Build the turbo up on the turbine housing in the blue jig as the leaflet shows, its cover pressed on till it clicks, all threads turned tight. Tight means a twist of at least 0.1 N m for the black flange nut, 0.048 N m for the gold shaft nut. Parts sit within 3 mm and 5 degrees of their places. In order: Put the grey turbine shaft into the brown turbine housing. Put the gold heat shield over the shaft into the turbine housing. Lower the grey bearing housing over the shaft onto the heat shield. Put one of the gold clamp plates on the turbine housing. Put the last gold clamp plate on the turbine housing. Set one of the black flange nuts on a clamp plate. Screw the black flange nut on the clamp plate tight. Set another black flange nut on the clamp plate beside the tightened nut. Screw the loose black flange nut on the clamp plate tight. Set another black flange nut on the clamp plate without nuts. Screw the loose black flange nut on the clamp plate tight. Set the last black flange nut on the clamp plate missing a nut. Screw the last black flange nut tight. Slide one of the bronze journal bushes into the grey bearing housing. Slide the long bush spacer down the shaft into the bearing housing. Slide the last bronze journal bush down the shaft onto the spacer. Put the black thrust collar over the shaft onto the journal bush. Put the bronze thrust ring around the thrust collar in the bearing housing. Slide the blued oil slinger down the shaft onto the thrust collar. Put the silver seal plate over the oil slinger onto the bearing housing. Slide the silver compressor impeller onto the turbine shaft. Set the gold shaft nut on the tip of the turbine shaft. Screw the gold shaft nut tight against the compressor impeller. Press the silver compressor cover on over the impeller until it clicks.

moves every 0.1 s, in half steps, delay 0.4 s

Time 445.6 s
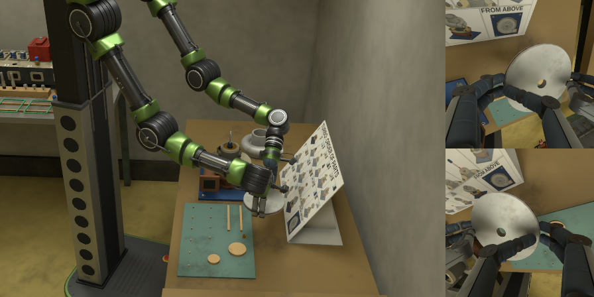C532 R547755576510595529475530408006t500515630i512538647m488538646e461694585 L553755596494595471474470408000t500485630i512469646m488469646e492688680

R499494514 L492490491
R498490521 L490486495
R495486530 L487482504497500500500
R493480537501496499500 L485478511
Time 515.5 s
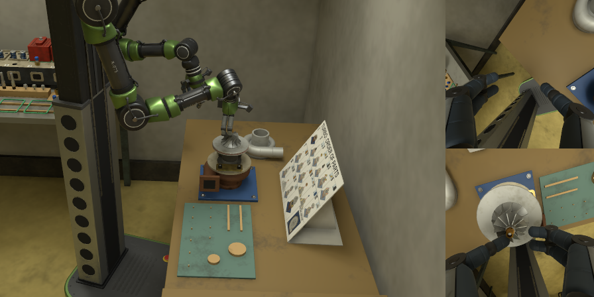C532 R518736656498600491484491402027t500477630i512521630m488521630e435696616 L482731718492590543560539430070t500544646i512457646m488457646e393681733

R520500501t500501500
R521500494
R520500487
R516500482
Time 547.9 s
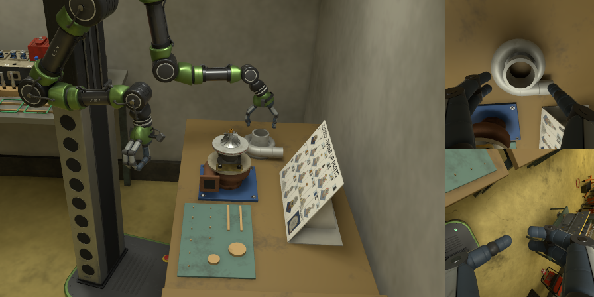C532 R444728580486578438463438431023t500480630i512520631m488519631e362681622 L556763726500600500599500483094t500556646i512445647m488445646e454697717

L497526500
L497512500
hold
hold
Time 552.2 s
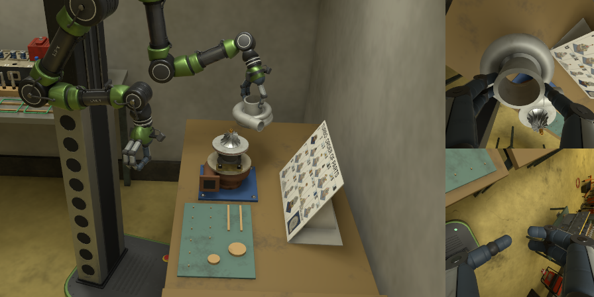C532 R444728580486577438463438431023t500480630i512520631m488519631e362681622 L543721701501600500556500417067t500542645i512459647m488459647e452698716

L431490373500562503500
L439500387499554501500
L451508409499542501500
L468512442499526501500
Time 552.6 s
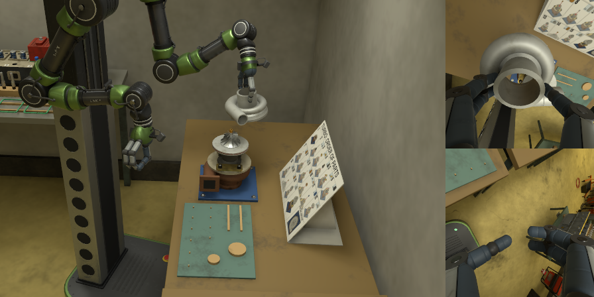C532 R444728580486577438463438431023t500480630i512520631m488519631e362681622 L534708684501600500521500402067t500542645i512459647m488459647e457697714

R499498501 L483510470499514501500
hold
L496500498
hold
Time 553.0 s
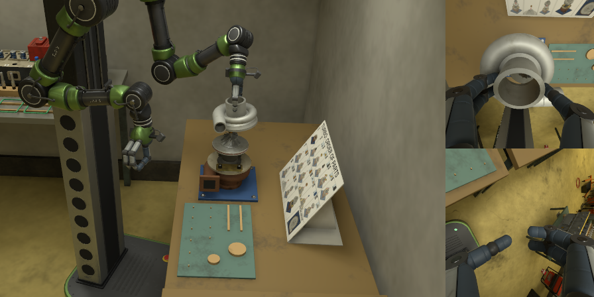C532 R444728580486578438463438431023t500480630i512520631m488519631e362681622 L524709664501600500488500401067t500542645i512459647m488459647e457697710

hold
hold
hold
hold
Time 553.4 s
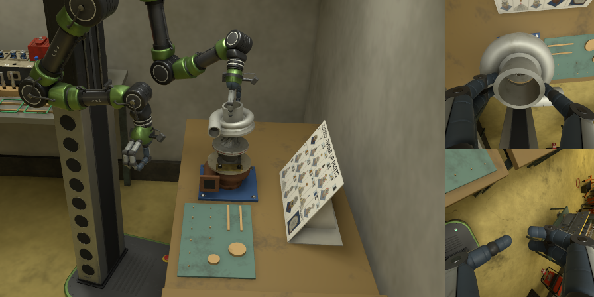C532 R444728580486578438463438431023t500480630i512520631m488519631e362681622 L522711660501600500482500402067t500542645i512459647m488459647e456697710

L496496498501500507500
L494502497504500513500
L496518496505500520500
L495534494506500519500
L494552497505500514500
L496562498
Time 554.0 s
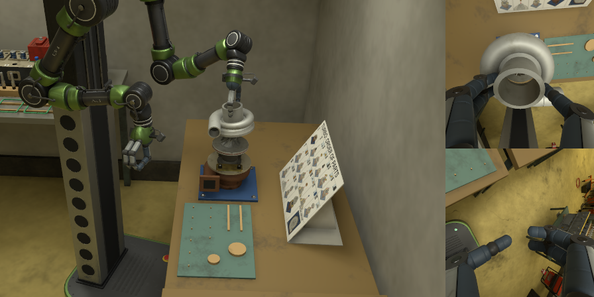C532 R444728580486578438463438431023t500480630i512520631m488519631e362681622 L521711660500600500482500402067t500542645i512459647m488459647e456697710

L496562501
L496554501
L497538503
L499524501
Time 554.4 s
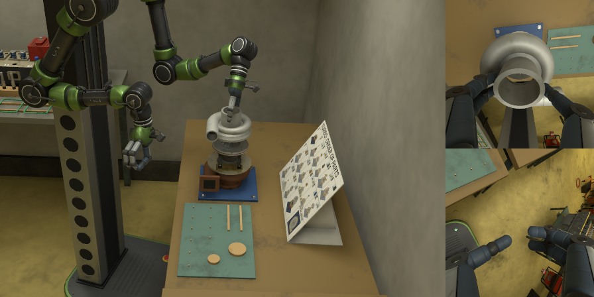C532 R444728580486578438463438431023t500480630i512520631m488519631e362681622 L521717659489599503482501402067t500542645i512459647m488459647e459697709

L499512501
L497506500
hold
L497498500499500501500
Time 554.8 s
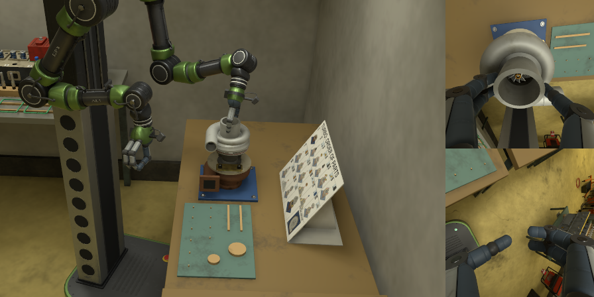C532 R444728580486578438463438431023t500480630i512520631m488519631e362681622 L520727659488599503482501402067t500542645i512459647m488459647e456697710

hold
hold
hold
L494498500
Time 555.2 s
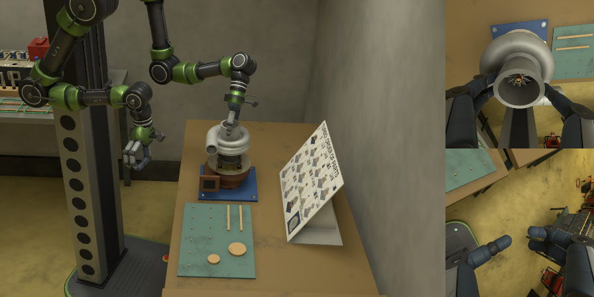C532 R444728580486578438463438431023t500480630i512520631m488519631e362681622 L521730659489599504482502402067t500542645i512458646m488458647e455697711

L493504498
L493510498
L492514500
L492520500t500458487i500538490m500538489
L490524501
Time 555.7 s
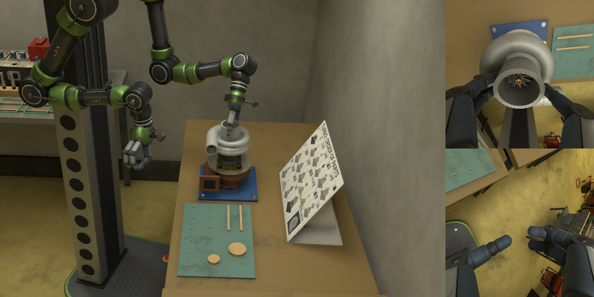C532 R444728580486578438463438431023t500480630i512520631m488519631e362681622 L521730660489599503482501402067t500542645i512458646m488458647e455697711

L490526501t500458486i500537491m500538491
L490528501
L490528501
L490528501
